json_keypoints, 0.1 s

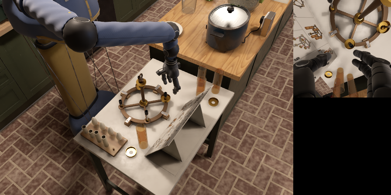R 785 -108 186, 0 2 -100, -78 62 1, 63, tips 0 -44 176, 15 42 178, -15 42 178. Base. Camera 1180 -1000 1255, -34 54 -77, 88 46 -7
{"arm": {"points": [785.0, -110.1, 305.8, 817.7, -133.6, 185.3, 752.4, -81.7, 186.3], "thumb": [0.0, -43.7, 176.4], "index": [15.2, 42.3, 177.7], "middle": [-15.2, 42.2, 178.0]}, "base": [0.0, 0.0, 0.000]}

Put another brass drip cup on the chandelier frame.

{"arm": {"points": [824.6, -113.4, 356.3, 861.0, -132.7, 236.0, 788.4, -90.7, 236.5], "thumb": [0.0, -43.4, 176.4], "index": [15.2, 42.6, 177.8], "middle": [-15.2, 42.6, 178.0]}}
